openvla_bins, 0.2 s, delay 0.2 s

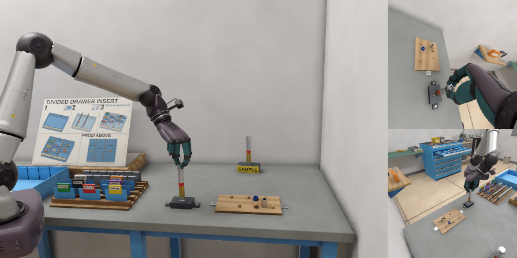R -42 106 1049, 5 97 23, 70 13 -70, 12, tips 15 32 124, 24 57 125, 6 61 126, -10 42 56, -22 41 51. Base. Camera 473, -4 -98 -21

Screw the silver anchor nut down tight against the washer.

129 128 128 128 122 126 48 128 124 128 128 132 128 128 132 129 128 127 129 128 128 128 128 128 128
